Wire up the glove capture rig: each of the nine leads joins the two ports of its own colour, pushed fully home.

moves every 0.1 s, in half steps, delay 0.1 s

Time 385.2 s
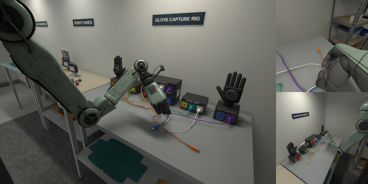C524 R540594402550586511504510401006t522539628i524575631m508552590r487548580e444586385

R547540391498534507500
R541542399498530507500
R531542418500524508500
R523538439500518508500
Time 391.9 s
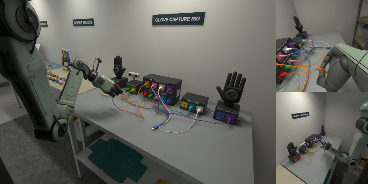C524 R469586447549572549565507425000t522543628i525566631m508554576r487552568e409596370

R396518585503474503500
R398520587503476503500
R399520588503478506500
R403522593501480507500
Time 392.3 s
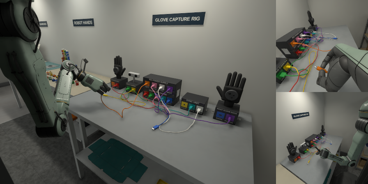C524 R446590465539571558577509437000t522543628i525566631m508554576r487552568e407595375

R411526599500484506500
R421528603495490507500
R433526605491494508500
R459524601485498508500
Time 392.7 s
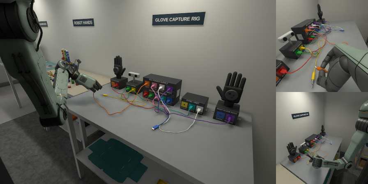C524 R427596487531574560582511444000t522543628i525566631m508554576r487552568e401592390

R484522595484502506500
R507518588483504505500
R527514578484506503500
R536514573486506502500
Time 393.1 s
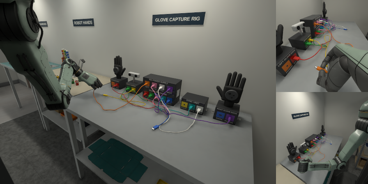C524 R425601506530582549580506441000t522543628i525566631m508554576r487552568e397582411

R539514567486506502500
R539516562487506501500
R539518556489506502500
R534520547489502502500
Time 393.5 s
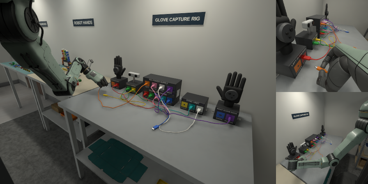C524 R434605520532586539577500436000t522543628i525566631m508554576r487552568e399571428

R526518535489500502500
R517514522490500504500
R509508513491500502500t505520489i504482488
R505504506494500503500t505518490i504483489
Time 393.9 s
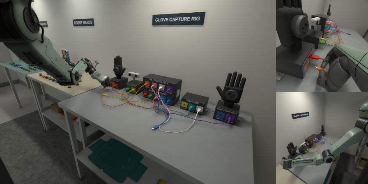C524 R439608527531590531576496436000t522543628i525566631m508554576r487552568e401560439

Rt504516492i503485491m500501499
R501498499t504512494i503489493m500501498r500500499
Rt503509496i501492495
Ri500491495
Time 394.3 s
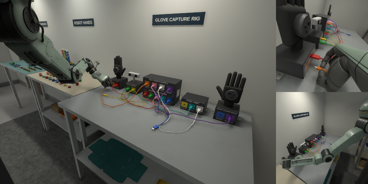C524 R439609527530591529576495436000t523543628i528566631m508555575r487552567e402558441

Rm500500501
hold
R501500501
R504500504497498503500
R509500510493496504500
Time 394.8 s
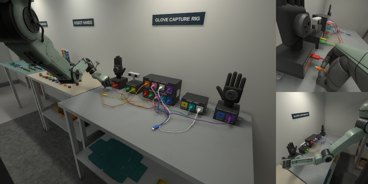C524 R439609527530591529576495436000t523542629i525566631m508555575r487552567e402558441

R513502515490494507500
R516502518488492508500
R513500515491494505500t503510495r500500501
R511498512
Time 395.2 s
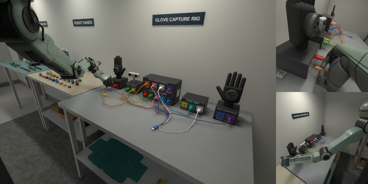C524 R442609530525594524579494440000t523542629i525566631m508555575r487552567e404551446

R508500509t503512494i503489493
R508502506t502514493i503487492
Rt502516491i503485490m500499500
Rt502518490i502483488
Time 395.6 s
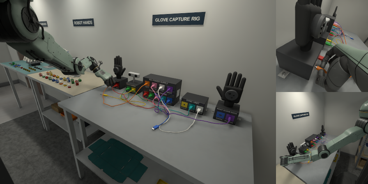C524 R443609531524594522580494440000t525542629i527566631m508555575r487552568e405547449

Rt504520489i504482488
Rt503520489
hold
Rt504523487i505480486
R501500499t504524485i505478484
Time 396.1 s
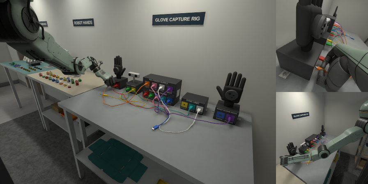C524 R443609532524594523580494441000t524542629i525566631m508554575r487552568e405547449

R503498500t504525485
R501496501i505477484
R504494504501500501500
R505494509t504525484i505477483
R508494515
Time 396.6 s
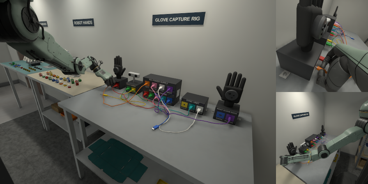C524 R443609532523595523580495441000t523543629i525566631m508554575r487552568e405547449

R508494517
R509496519
R508496517
R508496517t504524485
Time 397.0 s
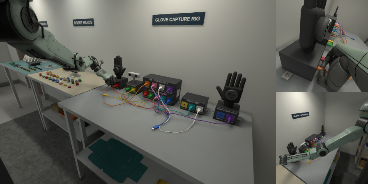C524 R444608533523595522580494440000t522544628i525566632m508554575r487552568e406542452

hold
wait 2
Rt505522486
R504498513t502511494i502487493
R504498510t501500500i500499500
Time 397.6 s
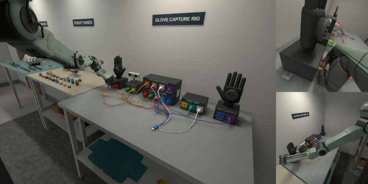C524 R444608534523595523580494440000t521544628i524567632m508554575r487552568e406540453

R500498506t500499500i500501500
R497500500
R495502494t500498500i500501500
R496502493t500497500i500501500
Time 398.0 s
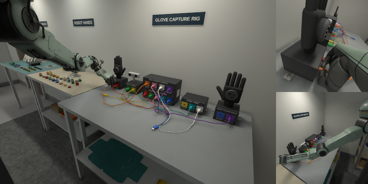C524 R444608534523594523580495440000t520543628i524569632m508554575r487552568e406543451

R496502496t500494500i499505499m500500501r500499501
Rt501493500i499508498m500499507r500498505
Rt501496501i499508499m500500508r500497508
R501500499t501500501i499507500m500500507r500497508
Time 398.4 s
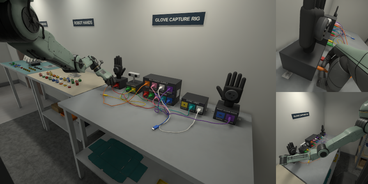C524 R443608534523594523580495441006t521538628i524572630m508553577r487551569e405544450

Rm500500507r500499506
Rm500499506r500500504
R500500500t501501500i500501500r500500503
R499496499504500499500i500499500m500500502
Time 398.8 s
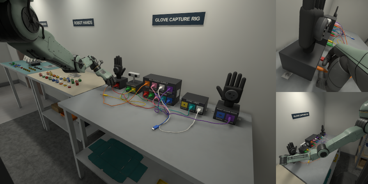C524 R444608533523594523580495441009t522538629i523578630m508553587r487549578e405544450

R499488493509500498500i500498500m500500501
R504482480510500499500i500497500
R509478471509502498500i500497500
R513478461507502499500
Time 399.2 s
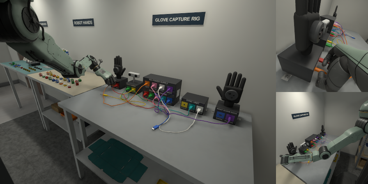C524 R444606532524593528580497440007t522538629i523577630m508552589r487548580e405553445

R521478452507502499500
R527480443506502497500i500499500
R530480438504504499500
R538478428504504499500
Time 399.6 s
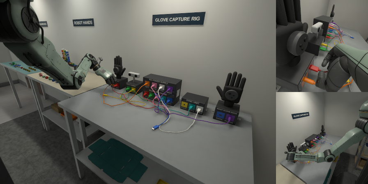C524 R448601522525591533580499439006t522538629i524575630m508552589r487548580e407566434

R545480419506504497500
R552484411507506496500
R556486404509506495500
R559488396507506493500
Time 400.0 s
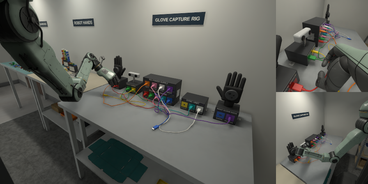C524 R457596504527589537578502437006t522538629i524575630m508552589r487548580e411578420

R563492387503506495500
R564496383499508496500
R566500382497508497500
R569502382496508498500
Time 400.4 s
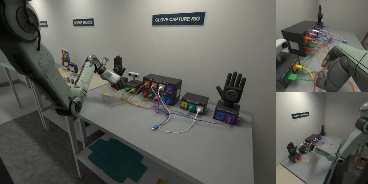C524 R471594480532587539575502434006t522538629i524575630m508552589r487548580e415588401

R569502382493508498500
R566500382492508500500
R566500382489508502500
R569502382486508505500
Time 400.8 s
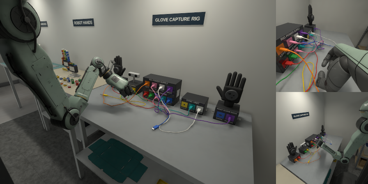C524 R485594454533588534572500431006t522538629i524575630m508552589r487548580e417593385

R567506383486508505500
R567512383485508508500
R567518383487508509500
R567524386487506509500
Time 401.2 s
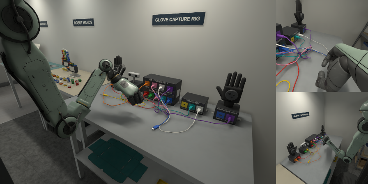C524 R500595427530592524569497427006t522538629i524575630m508552589r487548580e418594376

R564530389487506509500
R558532397488506511500
R547532418491506511500
R537530440492504510500
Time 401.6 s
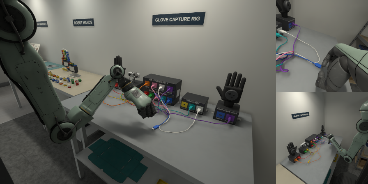C524 R513601403522596515566497425006t522538629i524575630m508552589r487548580e419595370

R522524464492504510500
R511518485494502508500
R506510495
R501502499499500501500
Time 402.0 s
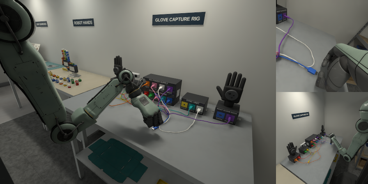C524 R518607394515598511565498424006t522538629i524575630m508552589r487548580e422595370

hold
hold
R504510504t500497500i500502500
R510520508t500494500i500505500
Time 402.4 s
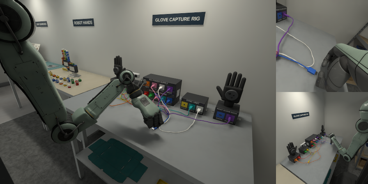C524 R518607394514598510565498424006t522538629i524575630m508552589r487548580e423595370

R511526509500498500500t500495500
R510528508i499503500
R504528504
R501522501
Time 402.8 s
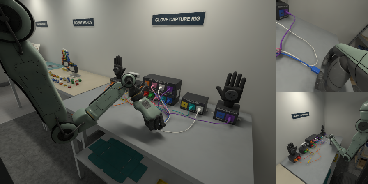C524 R520612395514598510565498424014t522533629i523580630m508552589r487548580e422595370

R503518503
R505514506
R509508510
R514502512
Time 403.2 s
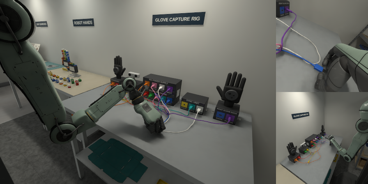C524 R521616396514598510565498424014t522533629i523580630m508552589r487548580e422595370

R512500511
R510502508
Rt500499500
hold
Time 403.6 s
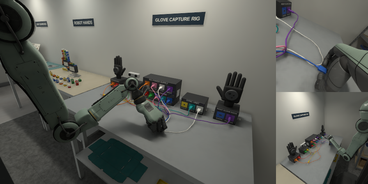C524 R523617398514598510565498424014t522533629i523580630m508552589r487548580e424594371

hold
Rt500503500i500497500
Rt500504500i501495500
Rt500504500
Rt500503500i501495500
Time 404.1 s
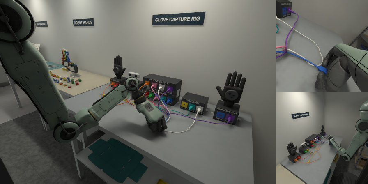C524 R523617398514598510565498424010t522536628i524577631m508552589r487548580e424594371

Ri500495500
Rt500502500i500495500
Rt500502500i500495500
Rt500498500i500499499
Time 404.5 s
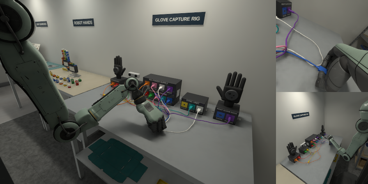C524 R523617399514598510565498424005t522538628i524572631m508552589r487548580e424594371

Rt500503498i501496497m500500499r500500498
Rt501508496i502491495m500500496r500500496
Rt501512495i502489494
Rm500500496r500500496
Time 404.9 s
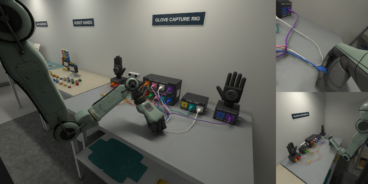C524 R523617398514598510565498424004t522539627i525570630m508552587r487548577e424594371

Rt501512495i502488494m500500496r500500497
Rt501508497i502491497m500500496r500500497
Rt501505499i501495499m500500496r500501497
Ri501495498m500500496r500501497
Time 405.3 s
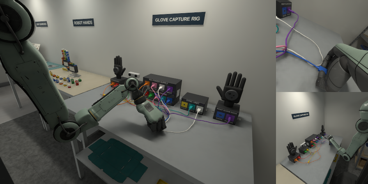C524 R523617398514598510565498424003t522539628i525570630m508552582r487548573e424594371

Rt501506498i501493497m500500496r500501497
R500498500500498500500t501509497i501491496r500501497
R499492499i502490495m500501497
R502486493500492500500t501510496r500501498
